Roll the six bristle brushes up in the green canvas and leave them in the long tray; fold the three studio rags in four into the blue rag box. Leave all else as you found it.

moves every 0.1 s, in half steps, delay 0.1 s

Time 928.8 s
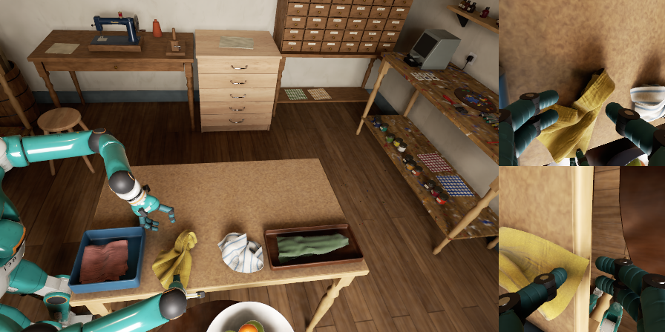C543 R456749355491587548517549414031t500475646i512523647m488522647e392691301 L437721406540591504591459510050t500534645i512467647m488467646e374680467

R500494500508502501500t500498500i500503500m500504500
R500496502502500500500t500499500
R499498506496500499500t500497500i500504500m500504500
R499500508492502499500
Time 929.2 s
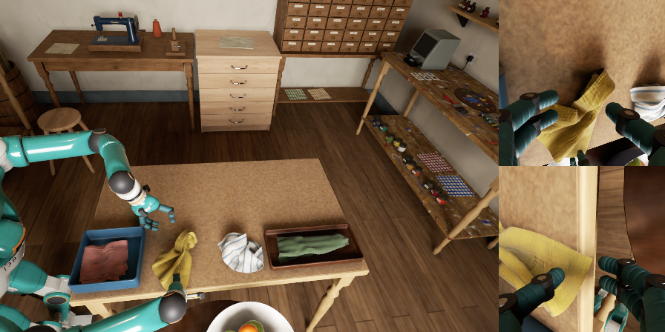C543 R456748355491585551516552416036t500473646i512526647m488526647e391691300 L437721406541591504591459510050t500534645i512467647m488467646e374680467

R499500508490502499500t500497500i500503500m500503500
R499500506492502499500i500503500m500502500
R499502506492502499500t500497500i500503500m500503500
R499502506492500497500i500503500
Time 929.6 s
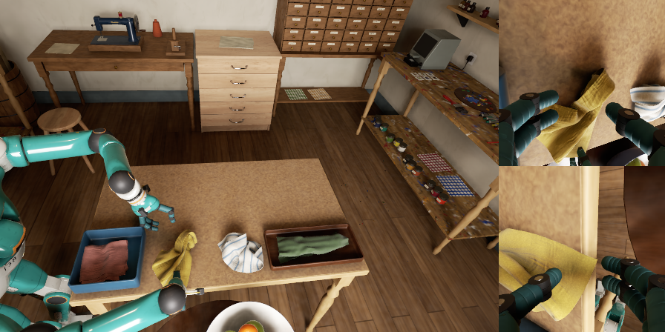C543 R456748357492589545515546412044t500469646i512530647m488530647e392690301 L437721406540591504591459510050t500534645i512467647m488467646e374680467

R497500508492500497500
R499502506492502499500i500501500
R500504502492502499500t500501500i500499500m500499500
R500506502490500499500m500499500
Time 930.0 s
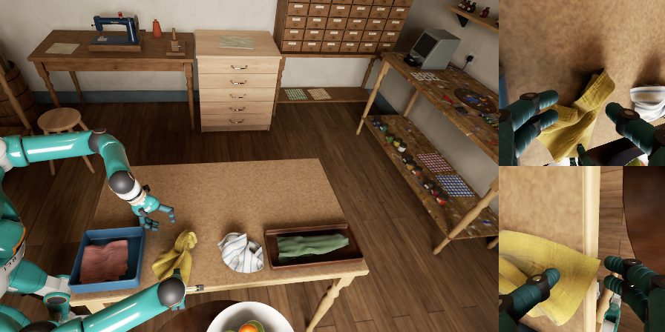C543 R456748358494591541515541410047t500468646i512531647m488531647e392689302 L437721406541591504591459510050t500534645i512467647m488467646e374680467

R500506502490500499500t500502499
R500506502492500499500t500501500
R500504500492500499500t500501500i500499500m500499500
R500504498498500500500t500505499i500496499m500496499
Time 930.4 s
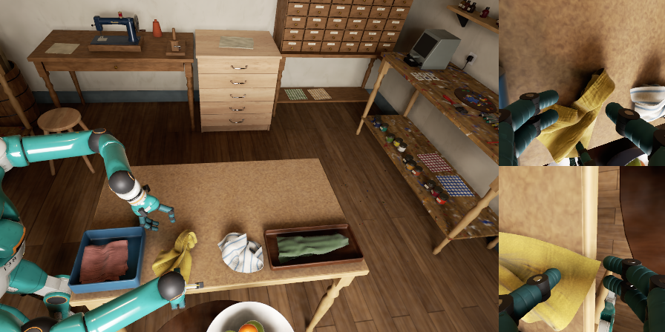C543 R456749358494594535515535408045t500469646i512530647m488530647e392688303 L437721406541591504591459510050t500534645i512467647m488467646e374680467

R501506496504500501500t500503500i500497500m500497500
R501506492506500501500t500505499i500496499m500496499
R501506490506500501500t500499500i500497500m500497500
R501504492508500501500t500507498i500496499m500496499
